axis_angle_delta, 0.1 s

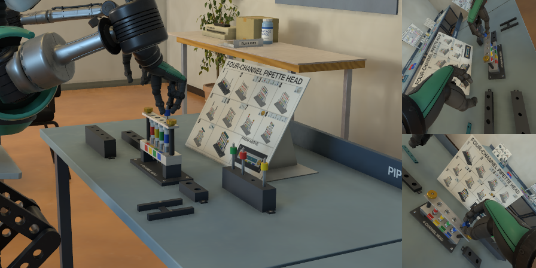R 468 -47 186, 0 0 -100, 97 25 0, 10, tips 15 34 125, 24 58 126, 7 60 126, -10 41 61, -21 40 55. L 489 220 221, 0 0 -100, -49 87 0, 37, tips 15 -21 124, 24 -73 125, 6 -73 125, -10 -40 66, -21 -39 60. Base. Camera -206 -1621 548, 43 87 -24, 90 -44 0

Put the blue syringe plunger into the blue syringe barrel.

right position: 0.0 0.0 -0.2; gripper: 0.0; thumb: 0.0 0.2 -0.1; index: 0.0 -0.1 0.0; middle: 0.0 -0.2 -0.1; ring: 0.0 0.0 0.0; little: 0.0 0.0 0.0
left position: 0.0 0.0 0.0; gripper: 3.7; thumb: 0.0 0.0 0.0; index: 0.0 0.0 0.0; middle: -0.1 0.0 0.0; ring: 0.0 0.0 -0.1; little: 0.0 0.0 0.0
base: 0.0 0.0 0.0
